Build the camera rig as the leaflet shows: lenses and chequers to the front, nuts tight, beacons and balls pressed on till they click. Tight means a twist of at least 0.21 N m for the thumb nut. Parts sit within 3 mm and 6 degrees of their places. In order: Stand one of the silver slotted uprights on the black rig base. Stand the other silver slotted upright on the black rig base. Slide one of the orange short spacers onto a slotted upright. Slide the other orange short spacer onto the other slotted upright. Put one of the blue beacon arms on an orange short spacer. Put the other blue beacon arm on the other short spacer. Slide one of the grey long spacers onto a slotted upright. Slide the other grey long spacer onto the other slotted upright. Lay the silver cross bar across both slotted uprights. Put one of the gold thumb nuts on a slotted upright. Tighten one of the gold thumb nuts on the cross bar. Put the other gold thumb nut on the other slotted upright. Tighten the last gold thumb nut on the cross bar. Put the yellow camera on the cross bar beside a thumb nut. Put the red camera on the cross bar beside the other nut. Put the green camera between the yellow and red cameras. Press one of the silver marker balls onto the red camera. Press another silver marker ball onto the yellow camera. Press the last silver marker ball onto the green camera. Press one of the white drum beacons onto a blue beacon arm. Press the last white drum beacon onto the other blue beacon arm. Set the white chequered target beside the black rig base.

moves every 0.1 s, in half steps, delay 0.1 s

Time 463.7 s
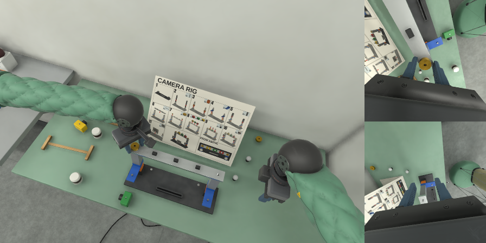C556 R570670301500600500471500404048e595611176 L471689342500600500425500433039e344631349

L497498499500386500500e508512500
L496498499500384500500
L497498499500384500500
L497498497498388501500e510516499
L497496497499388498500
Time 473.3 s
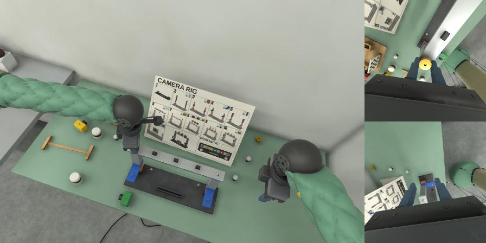C556 R570669301500600500471500404048e595611176 L471689342500600500495500400028e344632349

L497498497500616500500e508502500
L497498499500612500500
L497498499500612500500
L497498499500612500500e513502500
L497498499500614500500
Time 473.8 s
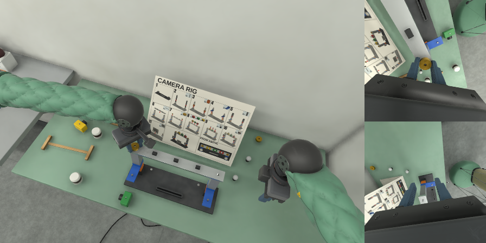C556 R570669301500600500471500404048e595610176 L471689342500600500418500443028e344631349

L497498499500608500500e513498500
L497498497500608500500
L497498497500606500500
L497498499500604500500e513498500
L497498499500604500500
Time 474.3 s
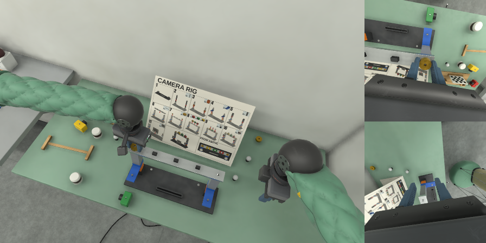C556 R570669301500600500471500404048e595611176 L471690342500600500411500546028e344630349

L497498499500580500500
L497498499500536500500
L497498499500510500500
hold
L497498499500500500515
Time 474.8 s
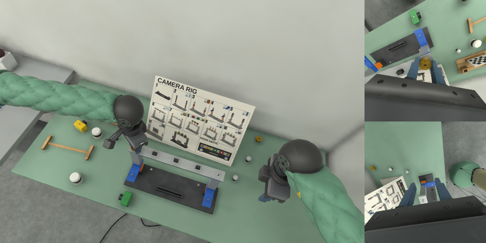C556 R570669301500600500471500404048e595611176 L471690342500600500440500580028e344629349

L497498499500500500511
hold
hold
hold
L497496497500472500500
L497496497500432500500e508508500
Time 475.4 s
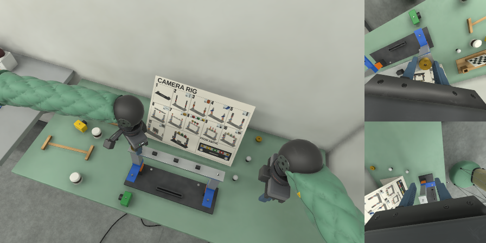C556 R570669301500600500471500404048e595611176 L471690342500600500440500580039e344629349

L497496499500404500500
L498496501500392500500e508508500
L497498499500390500500
L497496499500386500500e513506500
Re499502517 L497498497500390500500
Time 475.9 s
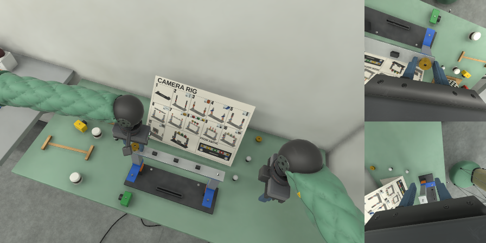C556 R570669301500600500471500404048e595610176 L471690342500600500401500512039e344630349

L497496499500392500500
L497494499500420500500
L495500497500460500500
hold
L497496499500500500479
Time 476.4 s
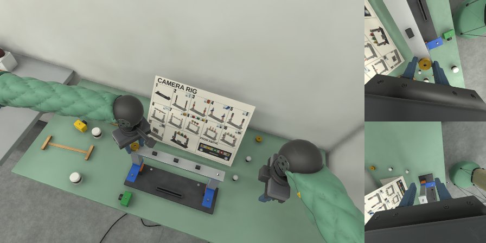C556 R570670301500600500471500404048e595611176 L471690342500600500420500440039e344630349

hold
hold
hold
hold
L497498499500506500500
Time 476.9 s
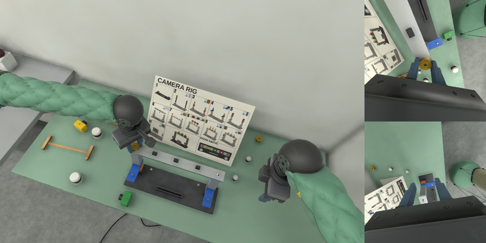C556 R570669301500600500471500404048e595611176 L471690342500600500420500440028e344630349

L497498499500516500500
L497498499500524500500
L497498499502530499500
L497498499502536499500
L497498499500542500500
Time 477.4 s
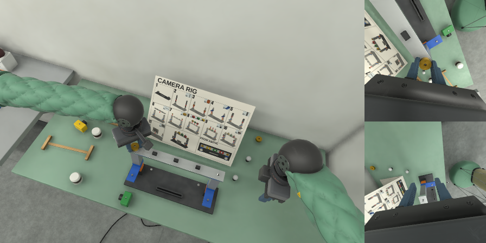C556 R570669301500600500471500404048e595611176 L471690342500600500410500456028e344630349

L497498499500548500500
L497498499499556498500e508502500
L497498499499562498500
L497498499502568499500
L497498497502570499500
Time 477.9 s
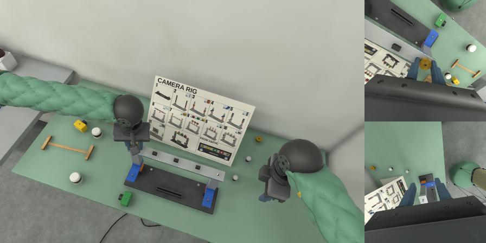C556 R570669301500600500471500404048e595610176 L471690342500600499400500497028e344630349

L497498499500576500500
L497498499499576498500e513498500
L497498499499574498500
L497498499499572498500
L497498499500566500500
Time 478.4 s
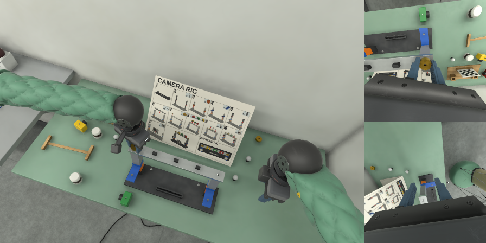C556 R570670301500600500471500404048e594611176 L471690342500600500423500563027e344629349

L497496499500484500500e515508500
R497498497
hold
hold
hold
L497496499500510500500
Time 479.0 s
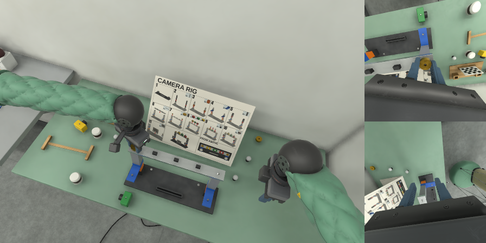C556 R570670301500600500471500404048e595611176 L471690342500600500423500563027e344629349

L497496499500520500500
L497498497500516500500
L497498497502510499500
hold
L497496499500504500500
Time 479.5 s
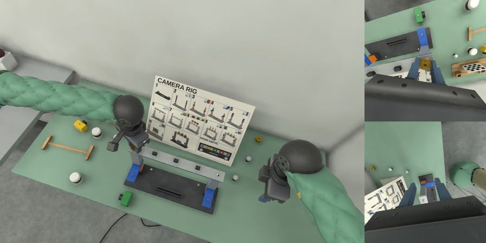C556 R570670301500600500471500404048e595611176 L471690342500600500428500569027e344629349

hold
hold
L497496499500502500521
hold
hold
hold
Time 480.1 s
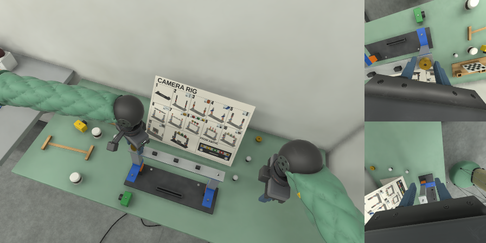C556 R570670301500600500471500404048e595611176 L471690342500600500429500570044e344629349

hold
L497488497
L496474495
L492452488
Re500500515 L489436478e504470501
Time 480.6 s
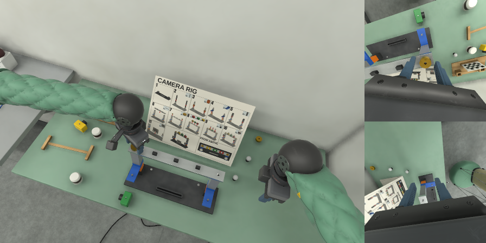C556 R570670301500600500471500404048e595611176 L471687342500600500429500570048e344628349

L487426466e500462500
L485430461
L487446464
L490460474
L491480486
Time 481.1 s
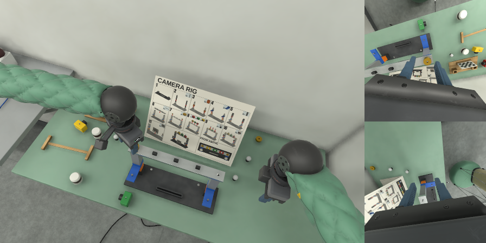C556 R570669301500600500471500404048e595612176 L468671334500600500429500571048e342619349

hold
hold
hold
hold
B503500500
B509500500
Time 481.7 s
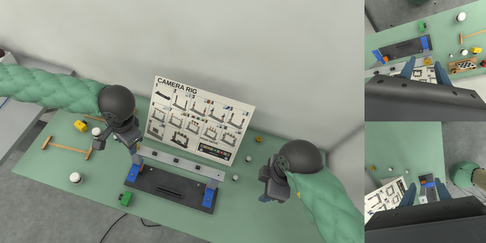C556 R570670301500600500471500404048e595612176 L467669333500600500429500570048e342618349

B515501500
B520501500
L499502503499500498500 B524501501
B529501501
B531501500
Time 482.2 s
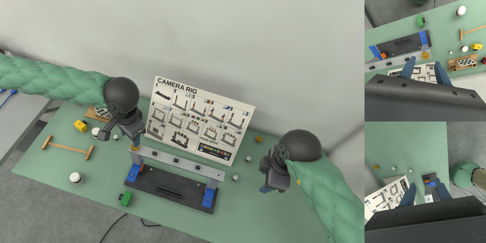C556 R572670309500600500471500404048e597612185 L470670341500600500429500570048e344619357

B530501500
B529501501
B527501501
B522501500
B517501500
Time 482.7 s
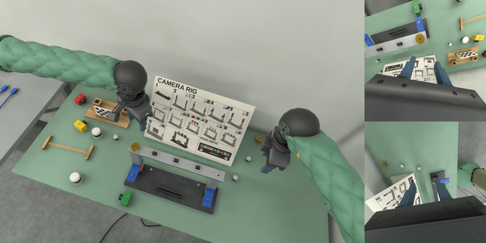C556 R576670322500600500471500404048e601612199 L473670354500600500429500570048e347618371

B513501499
hold
hold
hold
hold
